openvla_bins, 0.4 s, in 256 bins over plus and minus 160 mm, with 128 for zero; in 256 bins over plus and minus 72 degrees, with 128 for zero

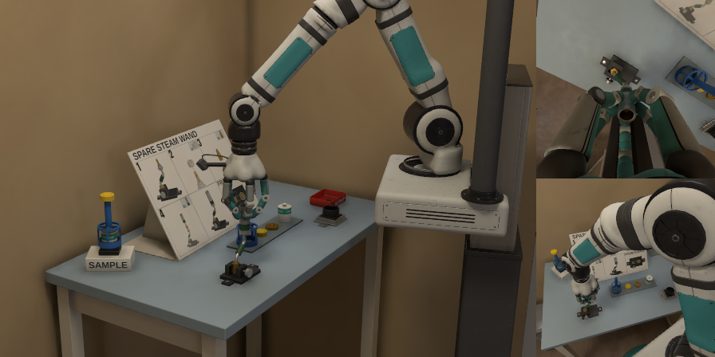R -57 80 1890, -1 95 31, 81 -17 55, 22, tips 0 -17 147, 19 -4 147, 12 16 148, -12 15 146, -16 -5 146. Base. Camera 814, 1 -95 -31

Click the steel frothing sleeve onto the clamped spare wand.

129 119 125 128 128 128 61 128 118 128 136 124 128 132 135 127 122 135 128 119 125 128 128 128 128
